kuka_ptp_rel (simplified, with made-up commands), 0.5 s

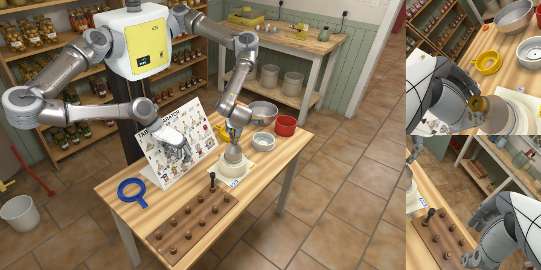R joints 48 75 -71 133 35 -53 61, 546 -234 281, 0 0 -100, 90 43 1, 48, tips 13 19 134, 25 83 135, 7 83 135, -11 43 71. L joints 81 24 -94 80 108 -98 -148, 575 88 191, 0 0 -100, 80 -60 0, 28, tips 15 -28 134, 26 -72 135, 7 -72 135, -11 -46 60. Torso joints 871. Base. Camera 1123 -688 971, -54 56 -63, 72 69 -1

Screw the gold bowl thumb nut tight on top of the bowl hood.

R: PTP_REL {A1 0.19, A2 0.30, A3 0.11, A4 0.29, A5 0.31, A6 -0.04, A7 0.00}
R: GRIP(48.2)
L: PTP_REL {A1 -3.52, A2 8.50, A3 5.89, A4 -1.36, A5 14.32, A6 15.75, A7 34.91}
L: GRIP(34.5)
L: SET_thumb({thumb_x -0.3, thumb_y 4.9, thumb_z -0.8})
L: SET_index({index_x 0.1, index_y -3.9, index_z 0.1})
L: SET_middle({middle_x 0.1, middle_y -4.4, middle_z 0.3})
SET_torso({t1 -2.5})
